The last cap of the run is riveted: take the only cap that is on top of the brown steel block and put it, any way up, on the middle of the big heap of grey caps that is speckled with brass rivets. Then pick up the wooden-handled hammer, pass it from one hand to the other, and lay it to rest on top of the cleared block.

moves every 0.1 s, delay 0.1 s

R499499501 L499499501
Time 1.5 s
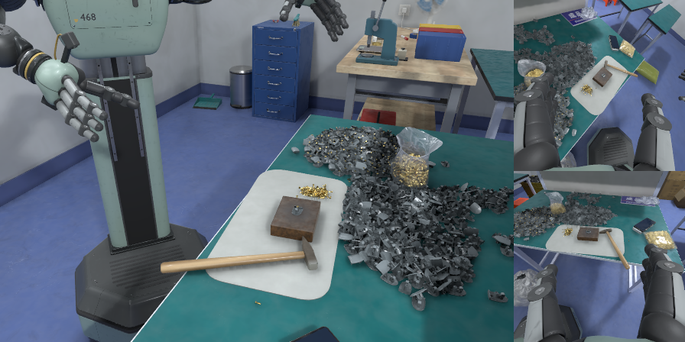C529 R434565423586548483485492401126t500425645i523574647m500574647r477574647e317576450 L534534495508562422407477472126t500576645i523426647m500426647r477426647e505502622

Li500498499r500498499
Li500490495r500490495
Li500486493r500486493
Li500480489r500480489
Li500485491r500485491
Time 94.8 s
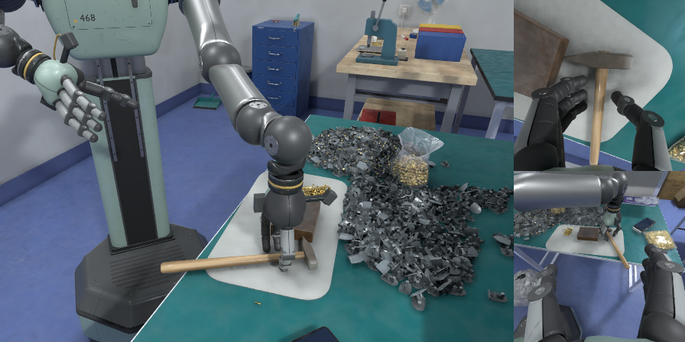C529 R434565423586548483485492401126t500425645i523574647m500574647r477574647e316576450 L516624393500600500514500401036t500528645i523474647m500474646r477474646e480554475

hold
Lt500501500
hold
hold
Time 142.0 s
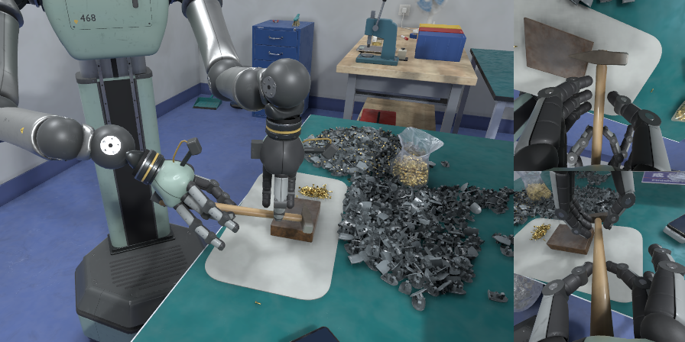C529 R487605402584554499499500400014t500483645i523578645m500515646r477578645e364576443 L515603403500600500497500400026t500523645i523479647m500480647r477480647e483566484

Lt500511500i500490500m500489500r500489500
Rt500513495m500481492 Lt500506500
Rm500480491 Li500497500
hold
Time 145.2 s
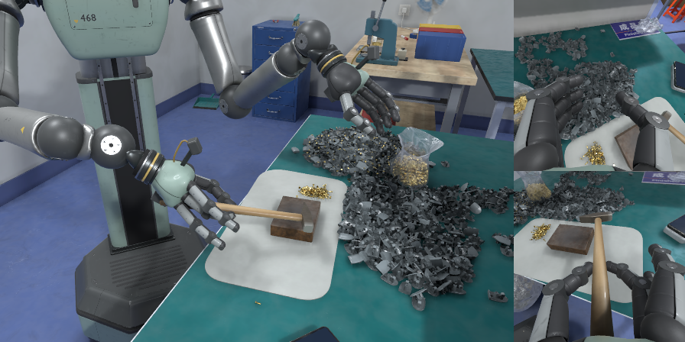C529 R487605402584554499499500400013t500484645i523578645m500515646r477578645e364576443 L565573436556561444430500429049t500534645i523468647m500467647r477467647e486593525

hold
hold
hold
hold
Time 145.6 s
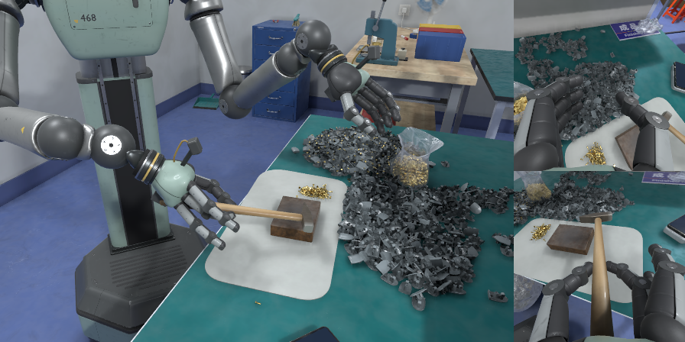C529 R488605402584554499499500400013t500484645i523578645m500515646r477578645e364576443 L565573436556561444430500429049t500534645i523468647m500467647r477467647e486593524

hold
hold
L498498501
hold
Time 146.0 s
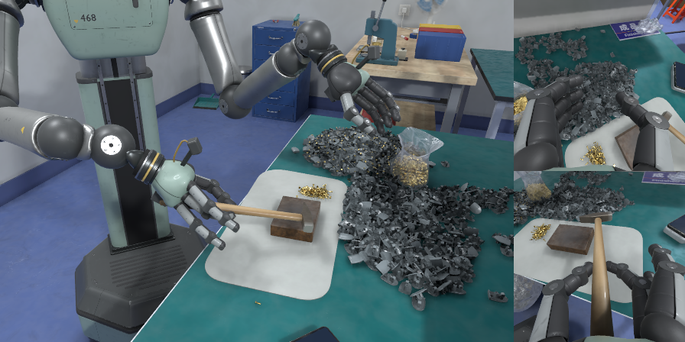C529 R487605402584554499499500400013t500484645i523578645m500515646r477578645e364576443 L565573436556561444430500429049t500534645i523468647m500467647r477467647e486593524

hold
L499499500
hold
hold
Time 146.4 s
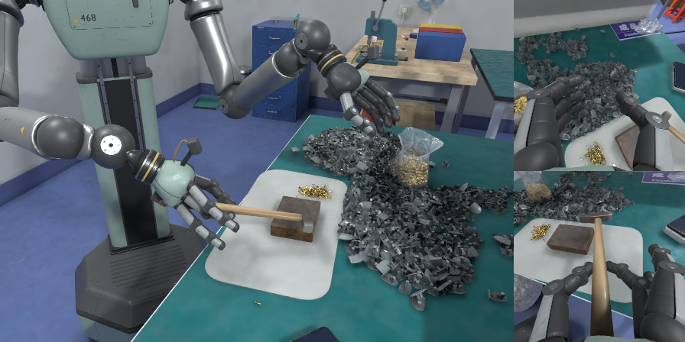C529 R487605402584554499499500400013t500484645i523578645m500515646r477578645e364576443 L565573436556561444430500429049t500534645i523468647m500467647r477467647e486593525

hold
hold
hold
hold
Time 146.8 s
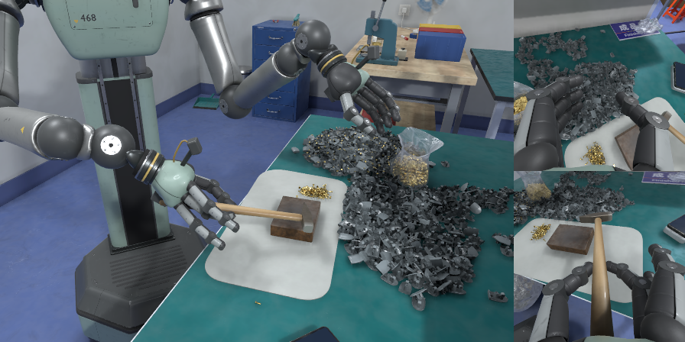C529 R487605402584554499499500400013t500484645i523578645m500515646r477578645e364576443 L565573436556561444430500429049t500534645i523468647m500467647r477467647e486593525

hold
hold
hold
hold
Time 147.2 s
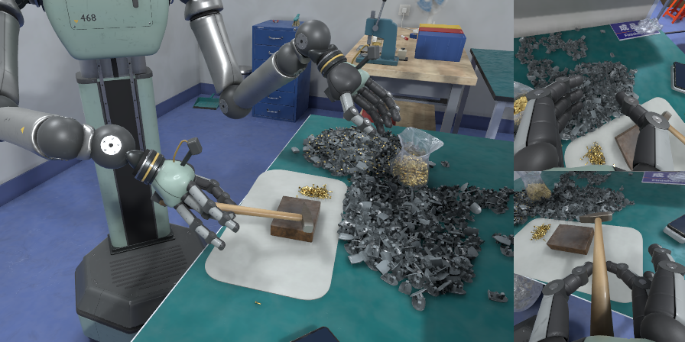C529 R487605402584554499499500400013t500484645i523578645m500515646r477578645e364576443 L565573436556561444430500429049t500534645i523468647m500467647r477467647e486593525

hold
hold
hold
hold
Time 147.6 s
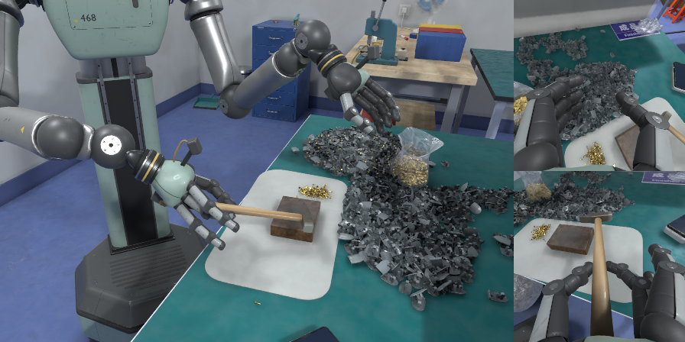C529 R487605402584554499499500400013t500484645i523578645m500515646r477578645e364576443 L565573436556561444430500429049t500534645i523468647m500467647r477467647e486593525

hold
hold
hold
hold
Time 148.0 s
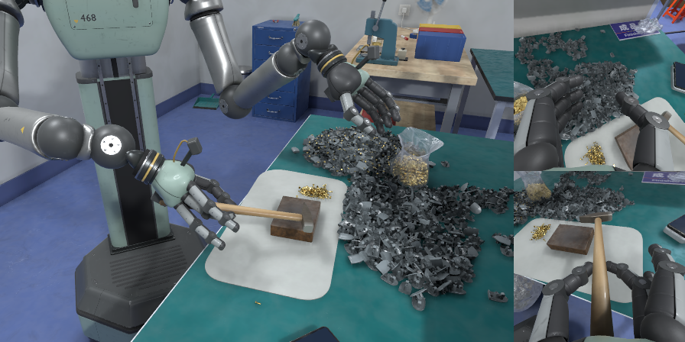C529 R487605402584554499499500400013t500484645i523578645m500515646r477578645e364576443 L565573436556561444430500429049t500534645i523468647m500467647r477467647e486593525

hold
hold
hold
hold
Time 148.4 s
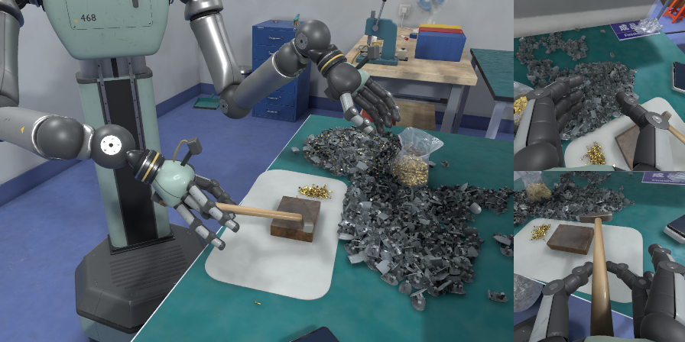C529 R487605402584554499499500400013t500484645i523578645m500515646r477578645e364576443 L565573436556561444430500429049t500534645i523468647m500467647r477467647e486593525

hold
hold
hold
hold
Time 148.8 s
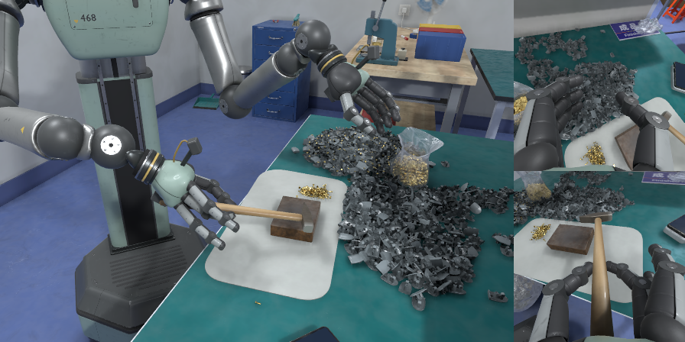C529 R487605402584554499499500400013t500484645i523578645m500515646r477578645e364576443 L565573436556561444430500429049t500534645i523468647m500467647r477467647e486593525

hold
hold
hold
hold
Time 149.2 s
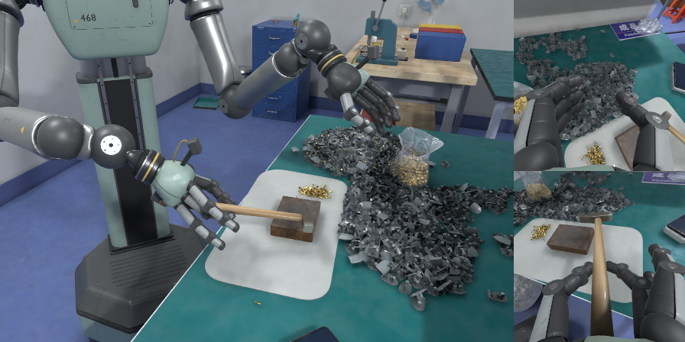C529 R487605402584554499499500400013t500484645i523578645m500515646r477578645e364576443 L565573436556561444430500429049t500534645i523468647m500467647r477467647e486593525

hold
hold
hold
hold
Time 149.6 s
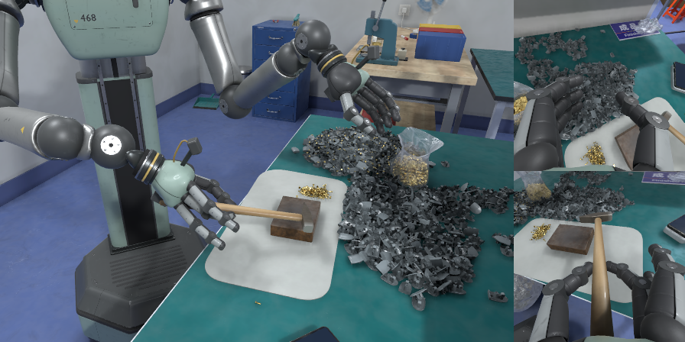C529 R487605402584554499499500400013t500484645i523578645m500515646r477578645e364576443 L565573436556561444430500429049t500534645i523468647m500467647r477467647e486593525

hold
hold
hold
hold
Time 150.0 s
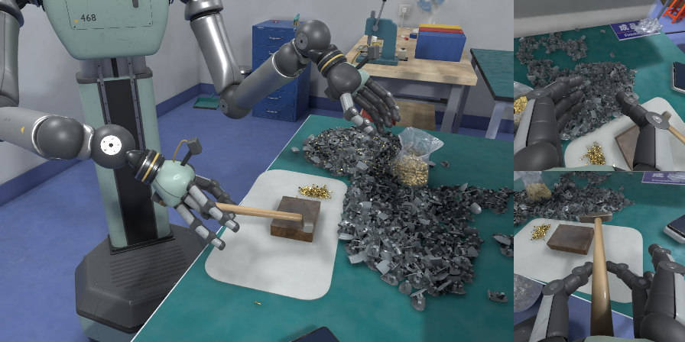C529 R487605402584554499499500400013t500484645i523578645m500515646r477578645e364576443 L565573436556561444430500429049t500534645i523468647m500467647r477467647e486593525

hold
hold
hold
hold
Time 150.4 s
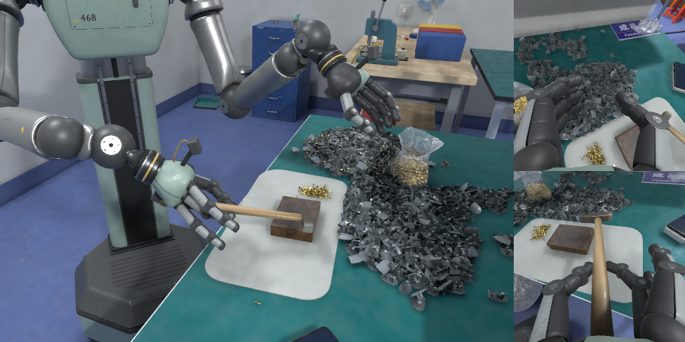C529 R487605402584554499499500400013t500484645i523578645m500515646r477578645e364576443 L565573436556561444430500429049t500534645i523468647m500467647r477467647e486593525

hold
hold
hold
hold
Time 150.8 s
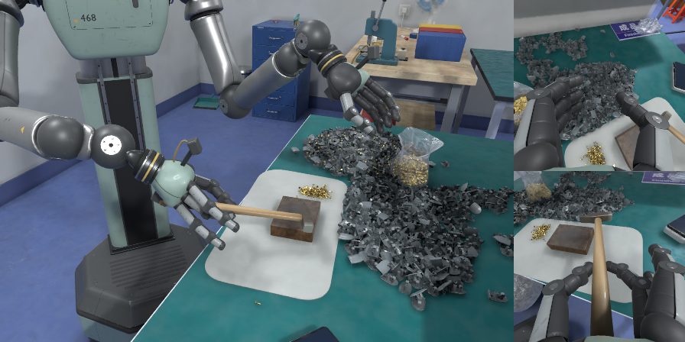C529 R487605402584554499499500400013t500484645i523578645m500515646r477578645e364576443 L565573436556561444430500429049t500534645i523468647m500467647r477467647e486593525

hold
hold
hold
hold
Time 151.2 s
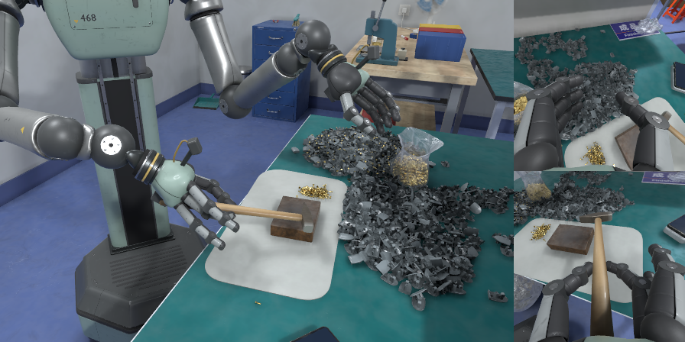C529 R487605402584554499499500400013t500484645i523578645m500515646r477578645e364576443 L565573436556561444430500429049t500534645i523468647m500467647r477467647e486593525

hold
hold
hold
hold
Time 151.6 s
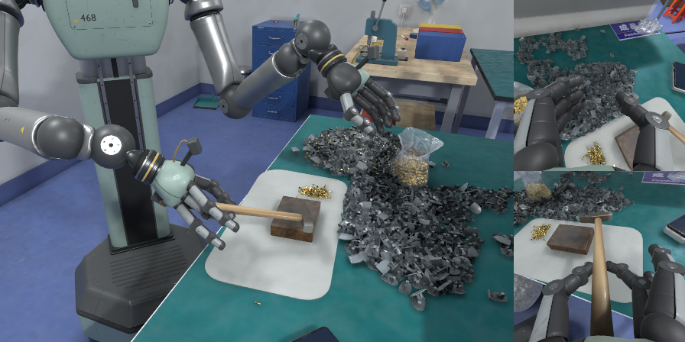C529 R487605402584554499499500400013t500484645i523578645m500515646r477578645e364576443 L565573436556561444430500429049t500534645i523468647m500467647r477467647e486593525

hold
hold
hold
hold
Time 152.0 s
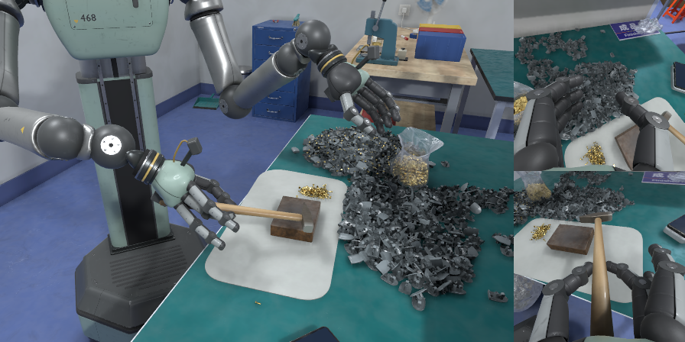C529 R487605402584554499499500400013t500484645i523578645m500515646r477578645e364576443 L565573436556561444430500429049t500534645i523468647m500467647r477467647e486593525

hold
hold
hold
hold
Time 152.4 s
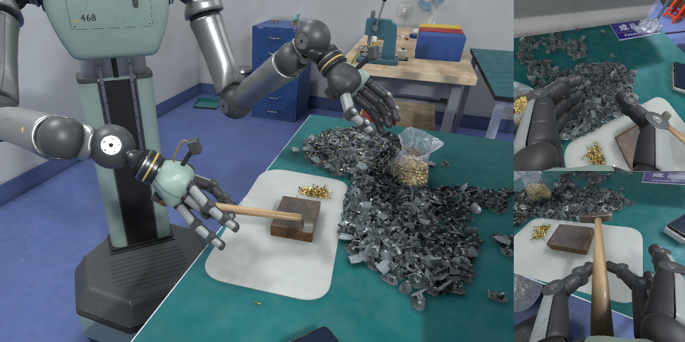C529 R487605402584554499499500400013t500484645i523578645m500515646r477578645e364576443 L565573436556561444430500429049t500534645i523468647m500467647r477467647e486593525

hold
hold
hold
hold
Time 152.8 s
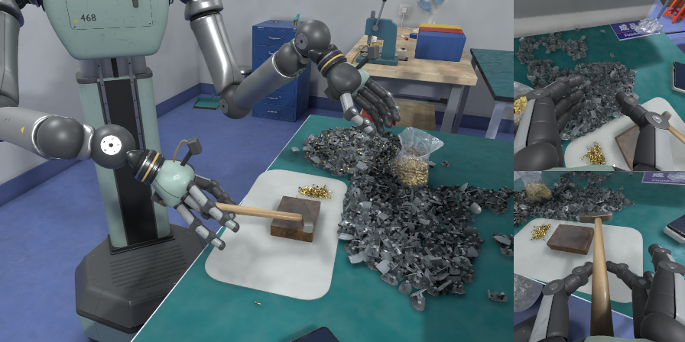C529 R487605402584554499499500400013t500484645i523578645m500515646r477578645e364576443 L565573436556561444430500429049t500534645i523468647m500467647r477467647e486593525

hold
hold
hold
hold
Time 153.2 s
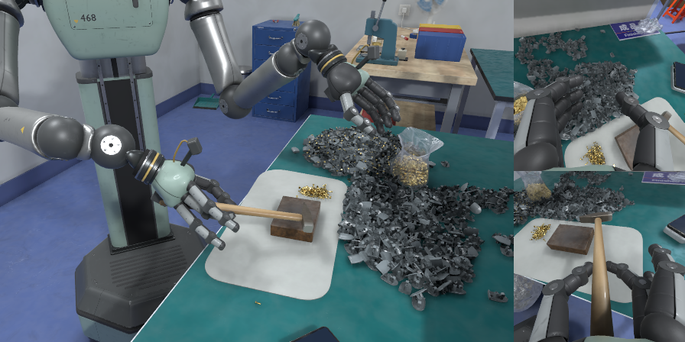C529 R487605402584554499499500400013t500484645i523578645m500515646r477578645e364576443 L565573436556561444430500429049t500534645i523468647m500467647r477467647e486593525

hold
hold
hold
hold
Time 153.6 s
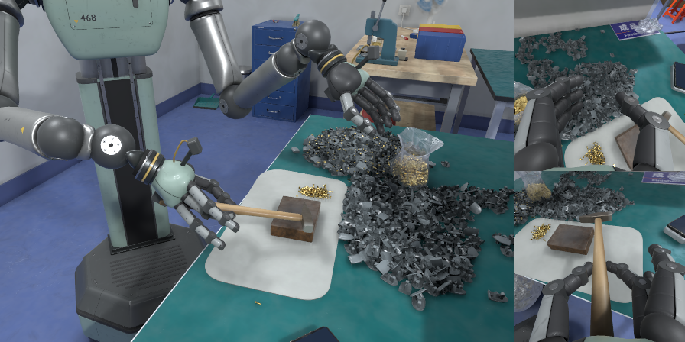C529 R487605402584554499499500400013t500484645i523578645m500515646r477578645e364576443 L565573436556561444430500429049t500534645i523468647m500467647r477467647e486593525

hold
hold
hold
hold
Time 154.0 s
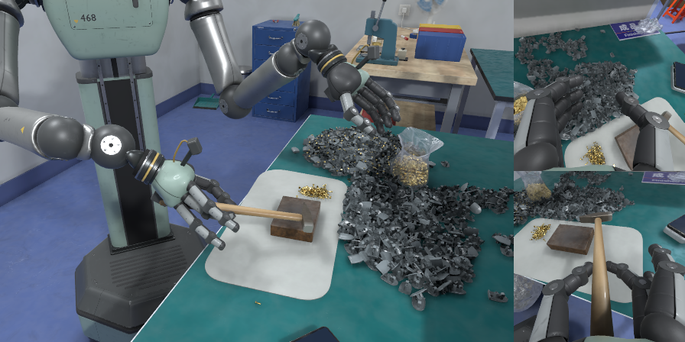C529 R487605402584554499499500400013t500484645i523578645m500515646r477578645e364576443 L565573436556561444430500429049t500534645i523468647m500467647r477467647e486593525

hold
hold
hold
hold
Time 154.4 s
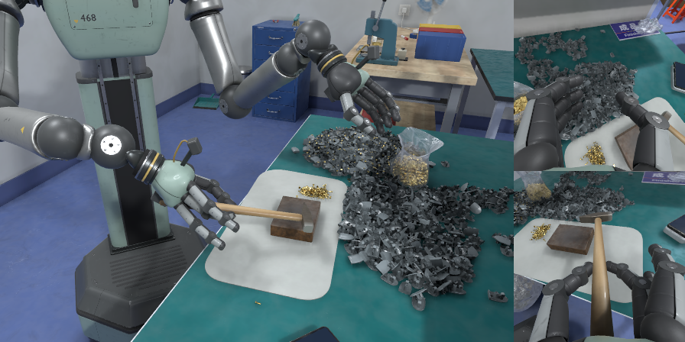C529 R487605402584554499499500400013t500484645i523578645m500515646r477578645e364576443 L565573436556561444430500429049t500534645i523468647m500467647r477467647e486593525

hold
hold
hold
hold
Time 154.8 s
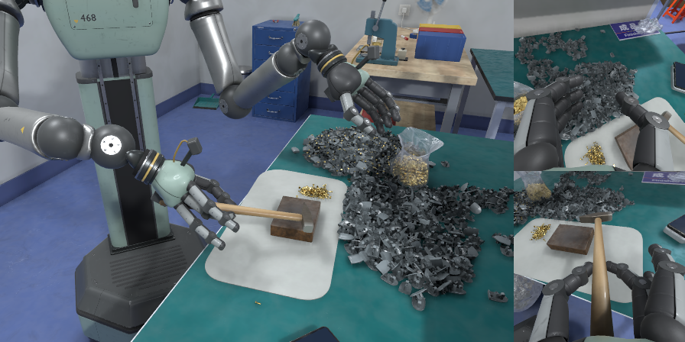C529 R487605402584554499499500400013t500484645i523578645m500515646r477578645e364576443 L565573436556561444430500429049t500534645i523468647m500467647r477467647e486593525

hold
hold
hold
hold
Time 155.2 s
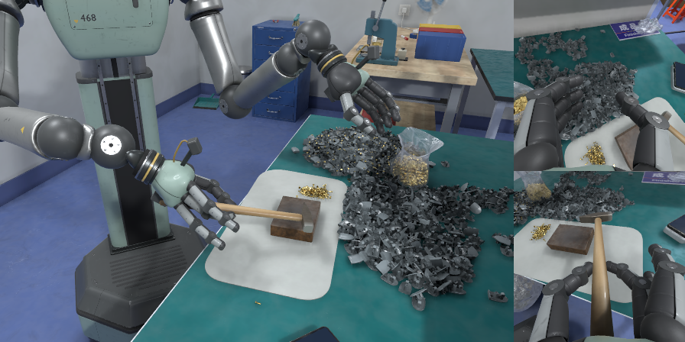C529 R487605402584554499499500400013t500484645i523578645m500515646r477578645e364576443 L565573436556561444430500429049t500534645i523468647m500467647r477467647e486593525

hold
hold
hold
hold
